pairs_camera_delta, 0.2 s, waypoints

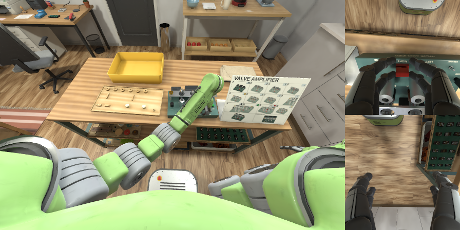R 600 236 570, 0 52 86, 1 -86 52, 126, tips 18 -74 147, 18 74 147, -18 74 147, -18 -74 147. L 174 -24 729, 0 45 89, -100 0 0, 28, tips 18 22 147, 18 -22 147, -18 -22 147, -18 22 147. Base. Camera 1479, 0 -52 -86

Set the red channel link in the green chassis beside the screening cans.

R: index index_x=+0 index_y=+0 index_z=+0 middle middle_x=+0 middle_y=+0 middle_z=+0 ring ring_x=+0 ring_y=+0 ring_z=+0 | L: position x=+0 y=+0 z=+0 grip=+10 thumb thumb_x=+0 thumb_y=+5 thumb_z=+0 index index_x=+0 index_y=-5 index_z=+0 middle middle_x=+0 middle_y=+0 middle_z=-2 ring ring_x=+0 ring_y=+0 ring_z=-3 | base forward=+0 left=+0 turn_left=+0.0
